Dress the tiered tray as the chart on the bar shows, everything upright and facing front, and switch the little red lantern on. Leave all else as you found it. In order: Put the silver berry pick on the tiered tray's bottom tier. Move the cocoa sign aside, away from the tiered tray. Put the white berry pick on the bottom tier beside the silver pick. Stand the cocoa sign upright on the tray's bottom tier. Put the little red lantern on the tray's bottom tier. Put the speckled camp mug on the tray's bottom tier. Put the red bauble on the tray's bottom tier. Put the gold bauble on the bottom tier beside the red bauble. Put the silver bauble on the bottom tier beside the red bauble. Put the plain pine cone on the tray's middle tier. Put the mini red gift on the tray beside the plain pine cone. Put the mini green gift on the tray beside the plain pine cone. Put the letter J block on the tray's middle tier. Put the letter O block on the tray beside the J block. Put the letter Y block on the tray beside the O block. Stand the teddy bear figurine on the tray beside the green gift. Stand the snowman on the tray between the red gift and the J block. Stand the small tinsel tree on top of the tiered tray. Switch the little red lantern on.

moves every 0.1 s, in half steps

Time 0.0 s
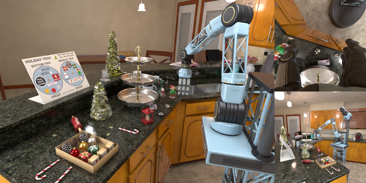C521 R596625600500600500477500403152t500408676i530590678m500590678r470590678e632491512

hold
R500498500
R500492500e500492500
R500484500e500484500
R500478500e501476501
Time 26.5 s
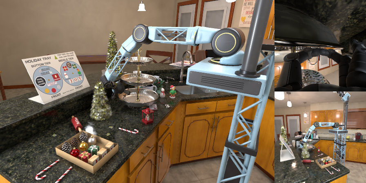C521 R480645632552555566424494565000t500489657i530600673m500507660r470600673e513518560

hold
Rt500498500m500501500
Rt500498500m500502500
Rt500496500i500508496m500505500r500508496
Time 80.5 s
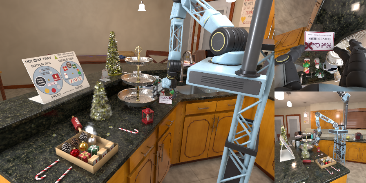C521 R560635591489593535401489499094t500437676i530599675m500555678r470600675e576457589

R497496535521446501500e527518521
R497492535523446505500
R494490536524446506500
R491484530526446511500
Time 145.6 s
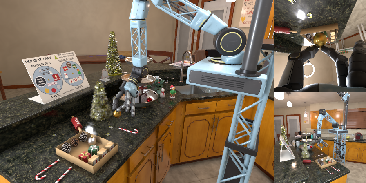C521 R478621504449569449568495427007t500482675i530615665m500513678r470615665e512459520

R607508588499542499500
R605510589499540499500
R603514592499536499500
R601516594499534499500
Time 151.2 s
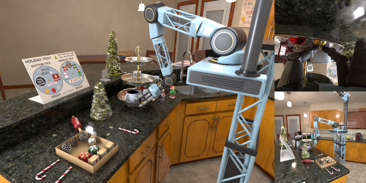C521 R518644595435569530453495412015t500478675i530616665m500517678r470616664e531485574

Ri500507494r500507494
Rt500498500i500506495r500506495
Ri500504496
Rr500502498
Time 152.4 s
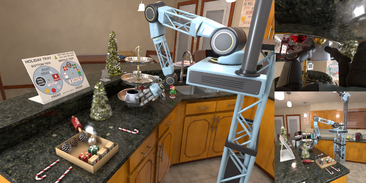C521 R520641594433567531453494412027t500473676i530623659m500524678r470625657e533484575

R543448455496488510500m500501499
R545450432494474506500
R545458413494464503500m500501500
R530466399494456500500
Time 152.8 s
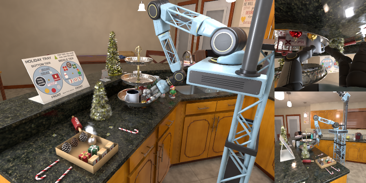C521 R529631581427565518468490406028t500473676i530624658m500525678r470625657e537479577

R514474395493452499500
R495480395496450496500
R479484403498452496500
R471486423500462497500
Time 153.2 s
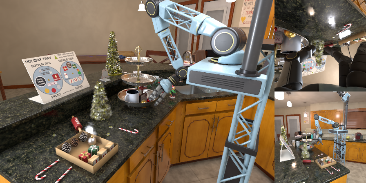C521 R529627559426567492500488401029t500473676i530624658m500525678r470625657e532475570

R473490447501472499500
R484496474500484500500
hold
R499500499
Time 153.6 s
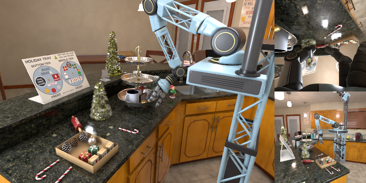C521 R525625552428568483512488401029t500473676i530624658m500525678r470625657e529473565

hold
hold
hold
R485496483501490499500
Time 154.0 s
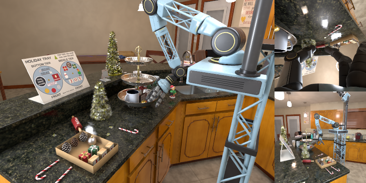C521 R525625552428568483512488401029t500473676i530624658m500525678r470625657e529473565

R467492463501480499500
R442488442504470498500
R423488430506462500500
R406486425507456501500
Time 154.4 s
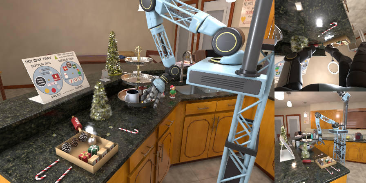C521 R517624543432569473528490404029t500473676i530624658m500525678r470625657e523468553

R393488423507452501500
R388490424506452503500
R386494425503450503500
R385500429502450504500
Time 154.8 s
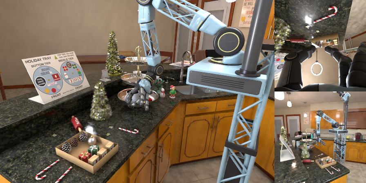C521 R492622525445569452562495422029t500473676i530624658m500525678r470625657e516462536

R385506429502448504500e464516433
R386516425499448504500e457534435
R388524424499448504500
R395536422499450501500
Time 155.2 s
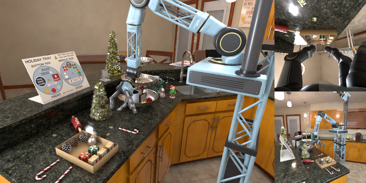C521 R472624511463567436584496447029t500473676i530624658m500525678r470625657e508468523

R400544422499452501500
R406556419500456503500
R413564417501460501500
R427570423504466501500
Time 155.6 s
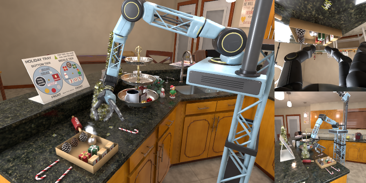C521 R450636492489567426598497482028t500473676i530624658m500525678r470625657e498486511

R442570431506472500500
R461560449506482500500
R477546467504490501500
R490526485
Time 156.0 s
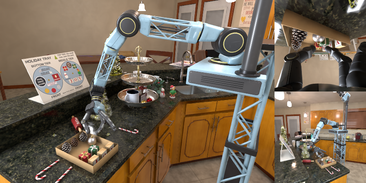C521 R441647481501569428600496498028t500473676i530624658m500525678r470625657e493502502

R498510496501500501500
hold
hold
R500498500
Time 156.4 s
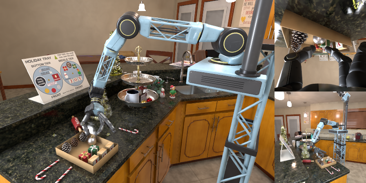C521 R441650480502570428600496499028t500473676i530624658m500525678r470625657e493503501

hold
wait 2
R497510494501498499500
R495520487501496499500t500501500i500501499m500498500
R495518487t500504500m500495500
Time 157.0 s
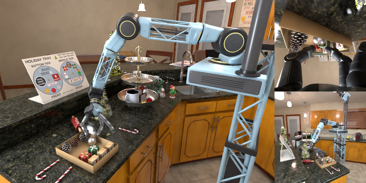C521 R440651479503570429600496500028t500473676i530624658m500525678r470625657e493505500

Rm500495500
Rt500504500m500495500
Rt500504500m500495500
Rt500504500m500495500
